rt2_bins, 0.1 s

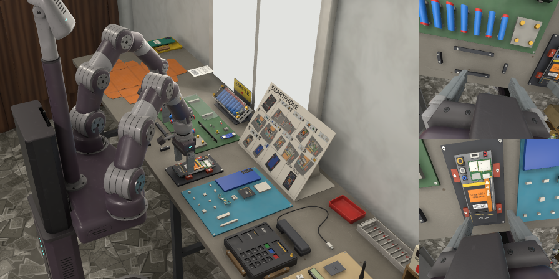R 386 81 60, 1 -1 -100, 8 -100 1, 80. L 407 349 134, 0 0 -100, 0 -100 0, 94. Base. Camera -308 -1447 1354, 38 72 -58, 89 -46 0

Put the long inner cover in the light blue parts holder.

0 126 131 124 128 128 127 39 128 128 128 128 128 128 0 128 128 128
